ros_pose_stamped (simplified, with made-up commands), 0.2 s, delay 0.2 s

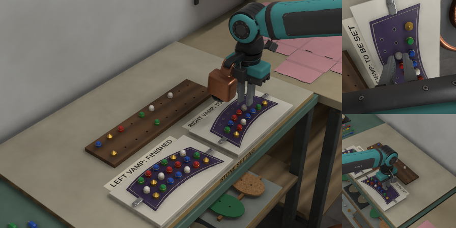R 482 168 868, 0 0 -100, -94 -33 0, 16. Camera -405 901 1648, 70 -40 -59, -51 -86 -3
pose: {position: {x: 0.4822, y: 0.1676, z: 0.8682}, orientation: {x: 0.816, y: -0.578, z: 0.000, w: 0.001}}
gripper: {position: 0.0160}

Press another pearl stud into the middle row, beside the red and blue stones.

pose: {position: {x: 0.4827, y: 0.1675, z: 0.8632}, orientation: {x: 0.816, y: -0.578, z: 0.000, w: 0.001}}
gripper: {position: 0.0000}
